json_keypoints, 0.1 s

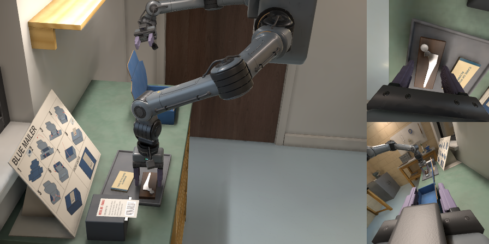R 550 -213 228, -6 99 -9, 96 4 -27, 50. L 419 488 29, 0 0 -100, 100 5 0, 64. Base. Camera 223 1694 993, 6 -86 -51, -100 -9 3
{"right": {"points": [557.4, -331.9, 239.1, 516.0, -213.9, 237.7, 583.5, -211.3, 219.0]}, "left": {"points": [419.2, 488.1, 148.8, 460.8, 490.5, 28.6, 376.8, 485.9, 28.9]}, "base": [0.0, 0.0, 0.000]}

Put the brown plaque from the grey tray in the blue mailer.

{"right": {"points": [557.3, -331.9, 238.9, 515.9, -214.0, 237.5, 583.4, -211.3, 218.8]}, "left": {"points": [419.6, 487.5, 139.8, 461.5, 489.9, 19.7, 377.5, 485.3, 19.8]}, "base": [0.0, 0.1, 0.000]}
